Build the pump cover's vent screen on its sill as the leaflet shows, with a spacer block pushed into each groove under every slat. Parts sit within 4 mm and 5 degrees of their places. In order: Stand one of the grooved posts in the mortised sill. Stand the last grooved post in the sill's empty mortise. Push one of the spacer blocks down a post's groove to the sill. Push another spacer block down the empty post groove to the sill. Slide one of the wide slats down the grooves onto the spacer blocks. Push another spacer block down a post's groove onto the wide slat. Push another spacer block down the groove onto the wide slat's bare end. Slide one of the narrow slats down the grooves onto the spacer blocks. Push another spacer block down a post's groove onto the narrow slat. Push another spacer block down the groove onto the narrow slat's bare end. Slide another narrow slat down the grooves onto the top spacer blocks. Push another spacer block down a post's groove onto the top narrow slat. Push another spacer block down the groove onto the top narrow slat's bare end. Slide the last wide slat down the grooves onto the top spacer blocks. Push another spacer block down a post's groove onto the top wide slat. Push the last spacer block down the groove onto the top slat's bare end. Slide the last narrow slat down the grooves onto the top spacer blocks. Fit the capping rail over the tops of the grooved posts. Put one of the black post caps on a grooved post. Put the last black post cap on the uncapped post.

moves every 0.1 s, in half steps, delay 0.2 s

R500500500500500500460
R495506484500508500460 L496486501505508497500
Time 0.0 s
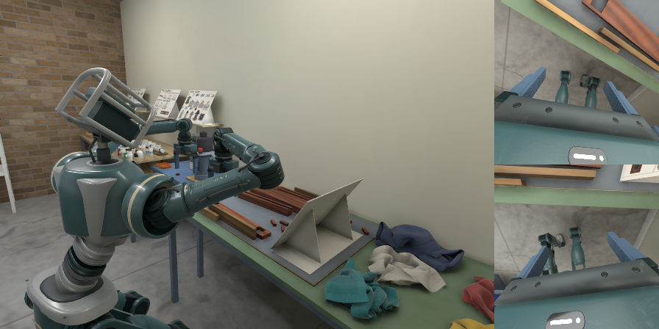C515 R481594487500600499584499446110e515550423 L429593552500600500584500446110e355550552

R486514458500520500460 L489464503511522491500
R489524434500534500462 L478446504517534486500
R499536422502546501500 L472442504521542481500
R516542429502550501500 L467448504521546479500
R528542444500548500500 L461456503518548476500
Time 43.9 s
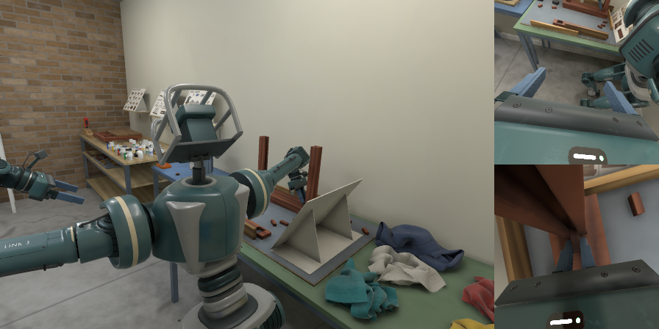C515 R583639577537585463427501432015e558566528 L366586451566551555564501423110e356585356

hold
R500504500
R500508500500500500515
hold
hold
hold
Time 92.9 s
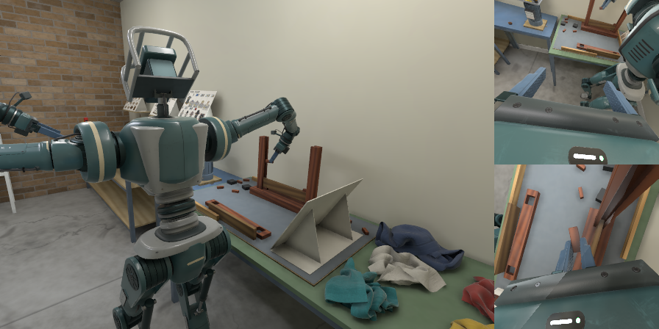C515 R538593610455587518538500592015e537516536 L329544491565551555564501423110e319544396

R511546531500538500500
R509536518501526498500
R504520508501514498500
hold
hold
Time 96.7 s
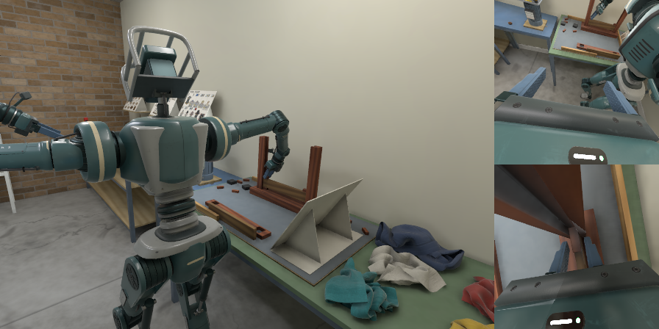C515 R535622629466587536572500569030e536531552 L329544491565551555564501423110e319543396

R533414489
R539408495
R544406499501500498505e500472479
R552410501496500492500
R563416501491502482500
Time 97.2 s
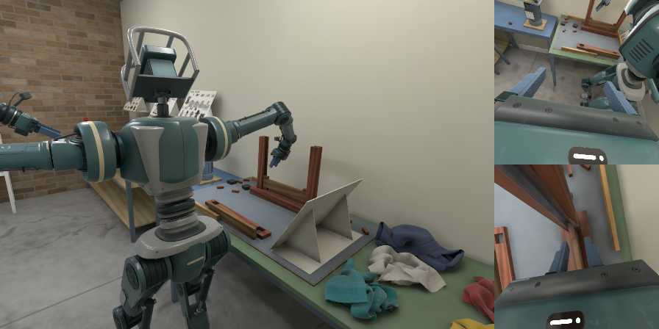C515 R542604626466587536573500569030e536521545 L329544491565551555564501423110e319543396

R575430500482504469500
R584440499476506461500
R594450496473506458500
R597458490474508456500
R591460482474508456500
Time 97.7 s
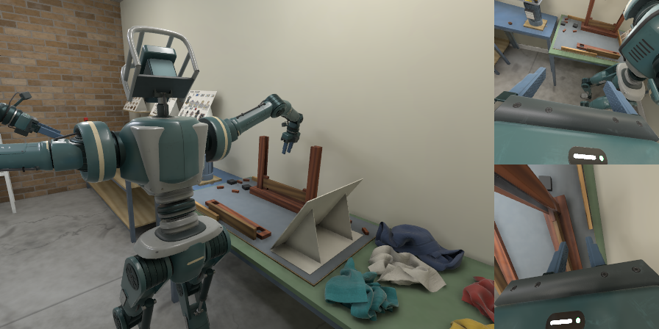C515 R563581625490597523574491567035e531513549 L329545491565551555564501423110e319543396

R579460476475506461500
R560466477480506469500
R540476479488504479500
R523486486493502489500
hold
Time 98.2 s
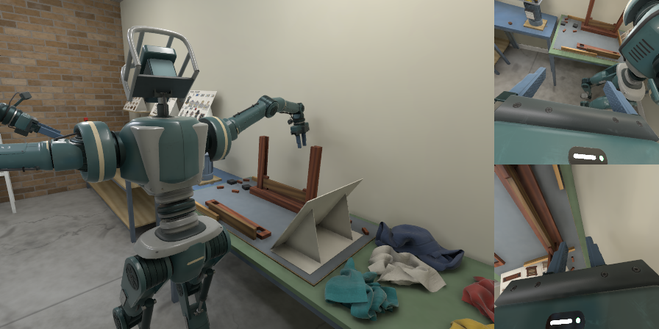C515 R582571621523597502573481566035e523514560 L329545491565551555564501423110e319543396

hold
hold
hold
B506500500
B517500500
R497500503 B530500500
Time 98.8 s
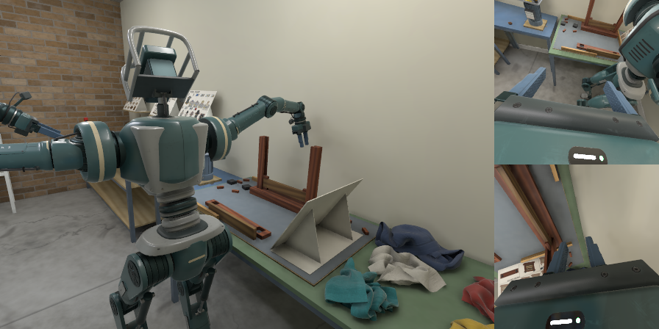C515 R585569619527596499573480566035e523514561 L329544491565551555564501423110e319543396

B541500500
B550500500
B557500500
B562500499
B564500499
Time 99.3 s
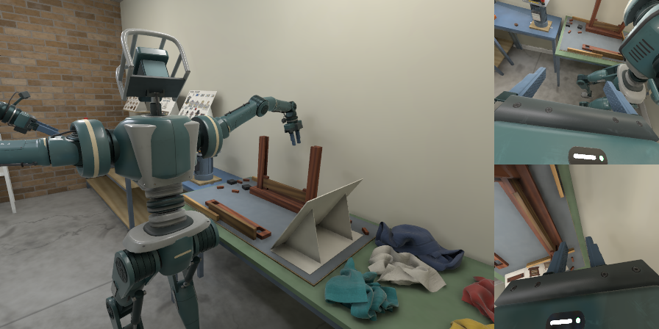C515 R573569632527596499573480566035e511514574 L318544504565551556564501423110e308543409

B564500500
B561500500
B556500500
B548500500
B539500500
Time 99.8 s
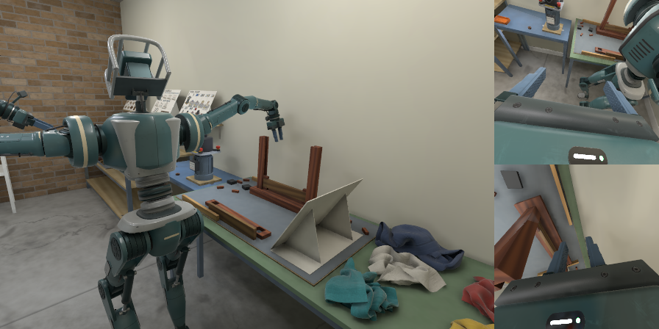C515 R550569657527596499573480566035e488514599 L294545529566551555564501423110e284543434

B528500500
B516500500
hold
hold
hold
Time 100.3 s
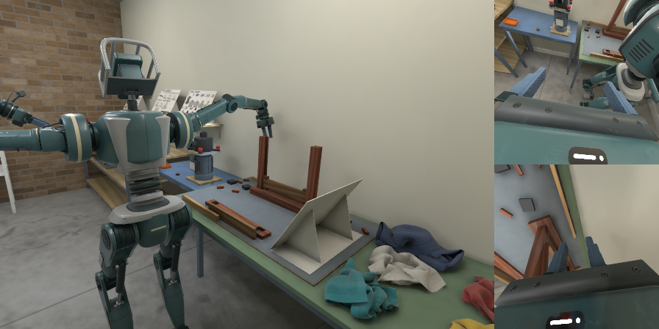C515 R537569671528596499573480566035e475514613 L281545544566551555564500423110e271543448

hold
hold
hold
hold
R500502500 L500502500
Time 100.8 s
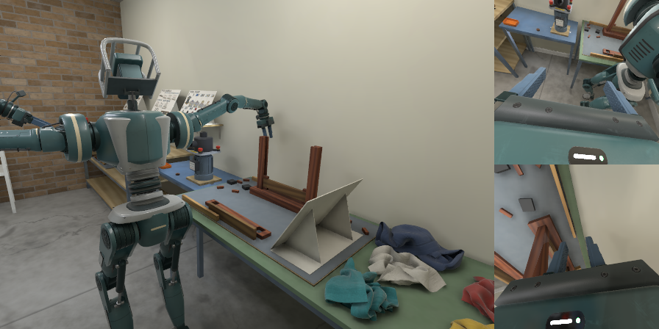C515 R537569671527596499573480566035e476514613 L282545543566551555564501423110e272543448

R500510500e500510500 L500510500e500510500
R500522500e500522500 L500522500e500522500
R500534500e500534500 L500534500e500534500
R500544500e500540500 L500542500e501540498
R500552500e500544500 L500552500e501544498
R500548500e500542500 L500548500e501544498
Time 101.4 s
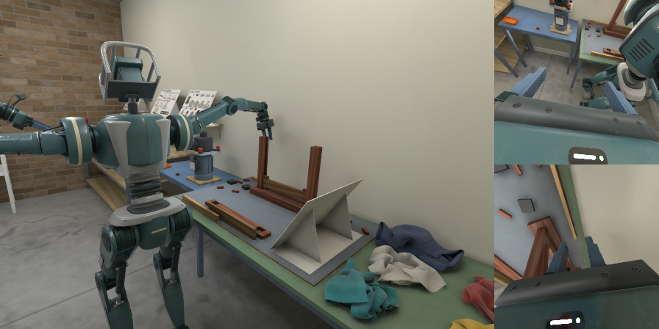C515 R537574671527596499573480566035e476519613 L282549543566551555564501423110e272548448

R500542500e500540500 L500542500e500542500
R500538500e500540500 L500540500e500540500
R500540500e500542500 L500542500e500540500
R500542500e500542500 L500540500e500542500
R500542500e500542500 L500540500e500542500
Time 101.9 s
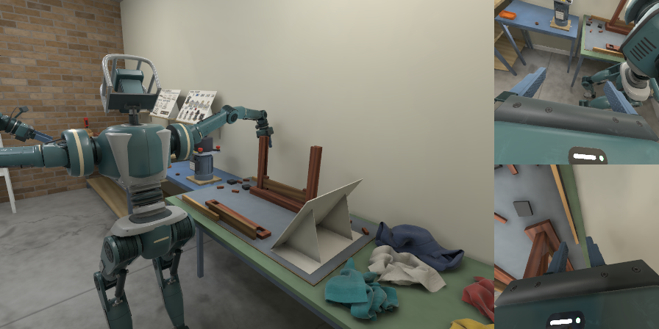C515 R537586671527596499573480566035e476530613 L282562543566551555564501423110e272559448

R500544500e500542500 L500544500e500542500
R500542500e500542500 L500542500e500542500
R500542500e500542500 L500542500e500542500
R500538500e500540500 L500538500e500542500
R500538500e500540500 L500538500e500540500
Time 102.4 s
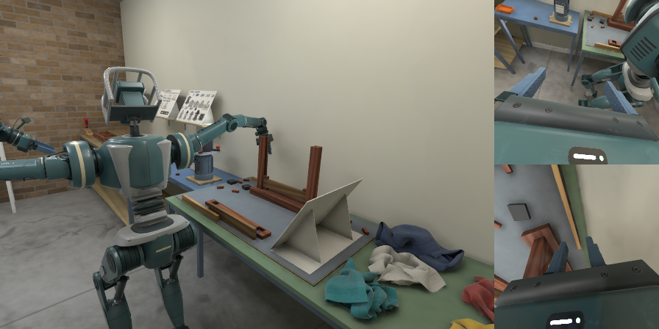C515 R538597671527596499573480566035e476542613 L282572543566551555564501423110e272571448

R500538500e500540500 L500540500e500540500
R500534500e500540500 L500534500e499540502
R500524500e500534500 L500524500e499534504
Re500518500
hold
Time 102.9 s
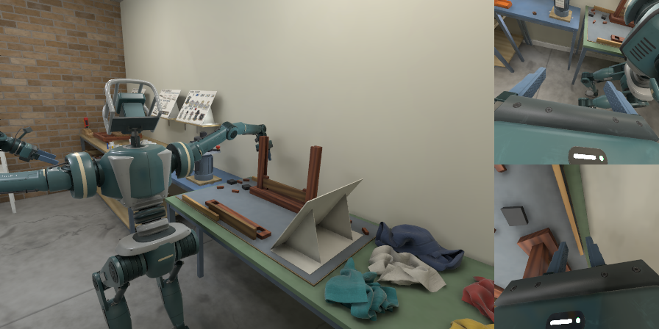C515 R538607671527596499573480566035e476553613 L282583543566551555564501423110e272582448

R500500500
hold
hold
R503528499494502492500
R506554500488504484500
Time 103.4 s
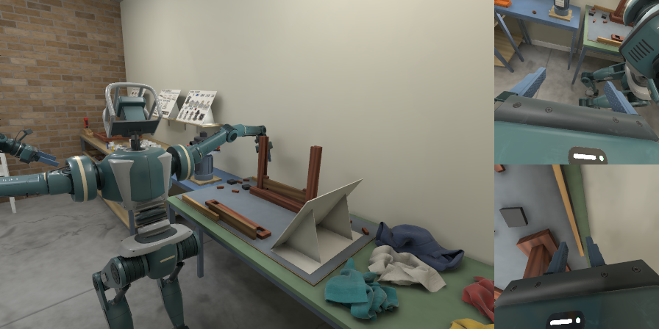C515 R537609671527596499573480566035e475555613 L282585543566551555564501423110e271584448

R511574499486504479500
R513580498487504481500
R513580498491502489500
R516574497497500495500
R511560497
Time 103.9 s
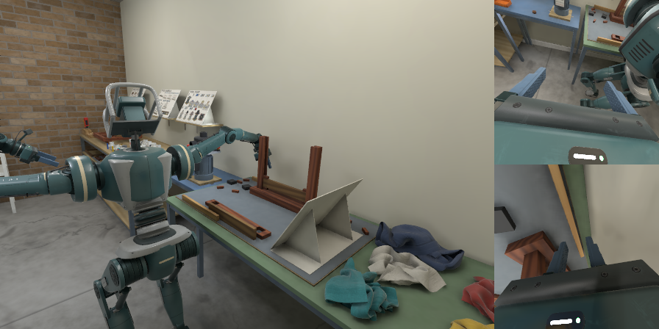C515 R539623670540591489572477565035e473559618 L282585543566551555564501423110e272584448

R507542498
R504522499
hold
hold
hold
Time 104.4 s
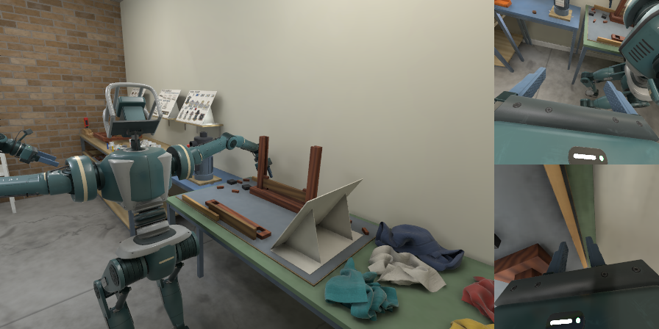C515 R542637670542590488571476566035e475567620 L282585543566551555564501423110e271584448

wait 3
R503514499
R504530499
R507540498
R509536499
R507532498
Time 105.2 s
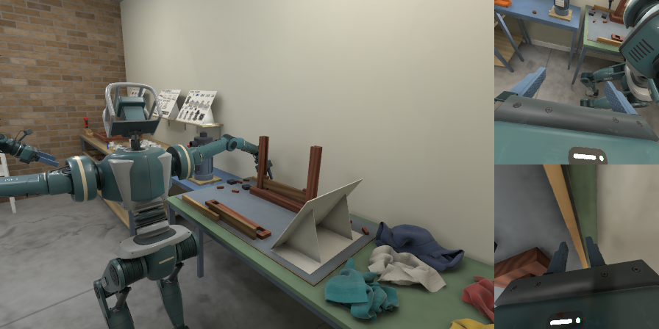C515 R543641670542590488571476566035e475569620 L282585543566551555564501423110e271584448

R504528499
R503516499
hold
hold
R500500500500500500465
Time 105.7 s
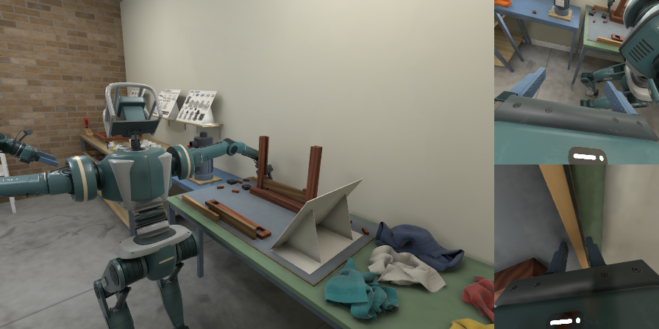C515 R545648669542590488571476566035e476576621 L282585543566551555564501423110e271584448

hold
hold
R500500500
hold
hold
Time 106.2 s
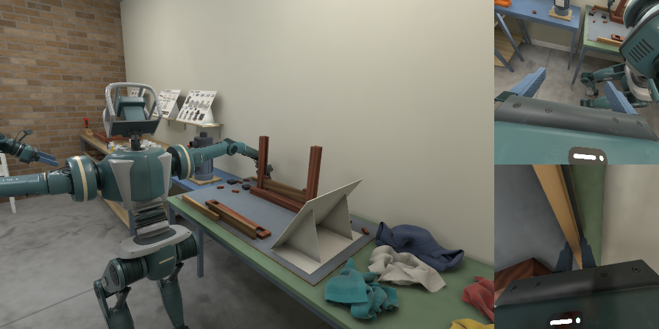C515 R544648669542590488571476566016e476576621 L282585543566551555564501423110e272584448

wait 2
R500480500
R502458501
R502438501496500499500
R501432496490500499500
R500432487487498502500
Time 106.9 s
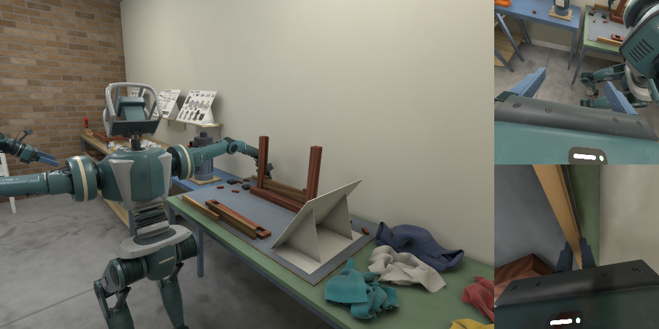C515 R545644669542590488571476566016e476573620 L282585543566551555564501423110e272584448

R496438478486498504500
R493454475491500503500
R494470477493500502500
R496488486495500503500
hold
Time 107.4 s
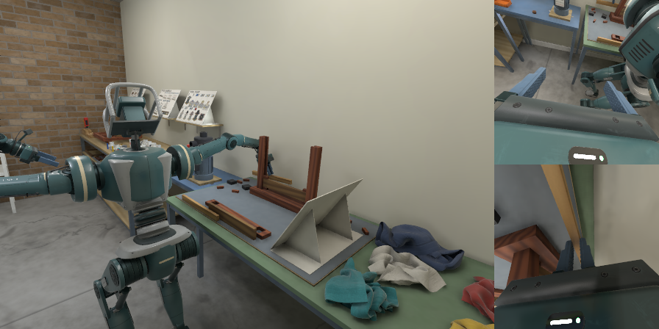C515 R544628665540589479571484568003e475566620 L282585543566551555564501423110e272584448

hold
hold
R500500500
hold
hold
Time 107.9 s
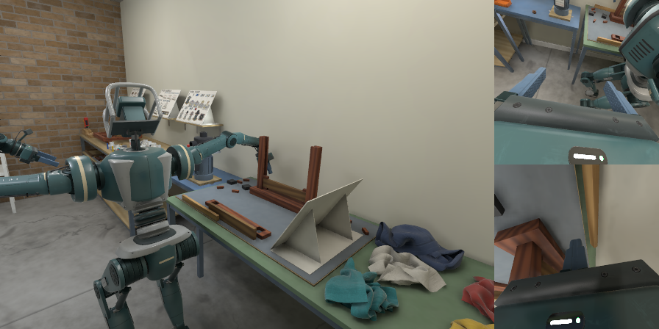C515 R543626664539589478571486569000e475565619 L282585543566551555564501423110e272584448

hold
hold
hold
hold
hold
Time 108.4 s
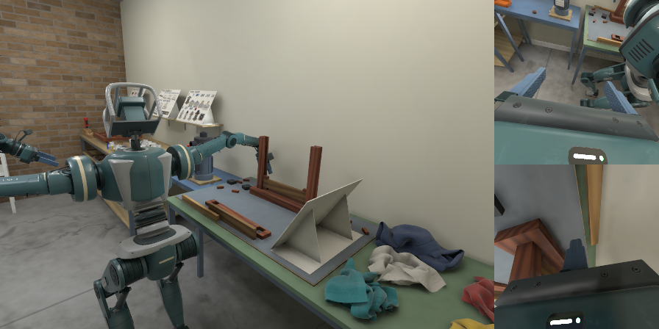C515 R543626664539589478571486569000e475565619 L282585543566551555564501423110e272584448

R500508500e500508500 L500508500e500508500
R500524500e500522500 L500524500e500524500
R500540500e500536500 L500540500e501536498
R500550500e500542500 L500550500e501540496
R500544500e500540500 L500544500e501538498
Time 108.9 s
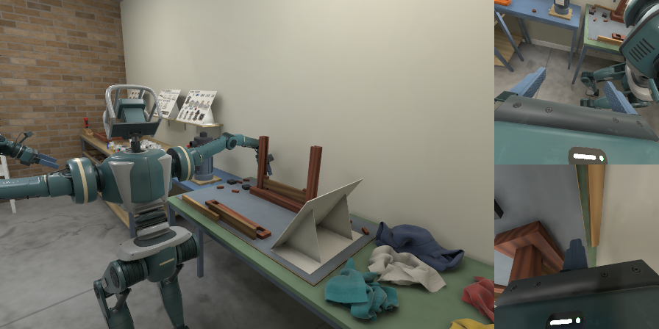C515 R543630664539589478571486569000e475567619 L282588543566551555564501423110e272586448

R500538500e500538500 L500538500e500538500
R500536500e500538500 L500536500e500540500
R500536500e500538500 L500538500e500540500
R500528500e499536497 L500530500e499538504
R500512500 L500512500e497524501
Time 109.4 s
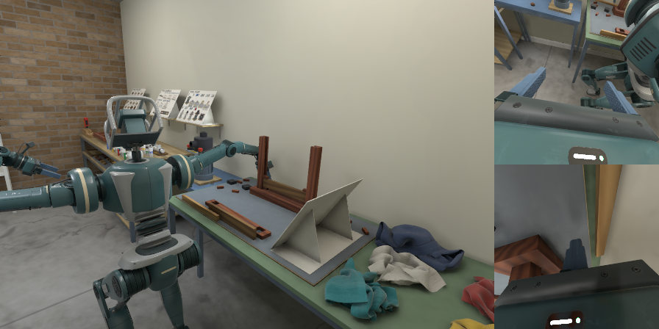C515 R543641664539589477571486569000e475578619 L282600543566551555564501423110e272597448

hold
hold
hold
hold
R509502511511500493500
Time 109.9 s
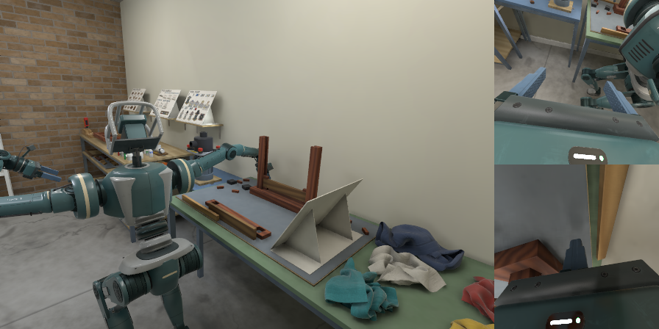C515 R543644664539589478571486569000e475582619 L282603543566551555564501423110e271602448

R519500525522500484500
R525498533528500477500
R527498536531498474500
R526498537534498473500
R526496537533500475500
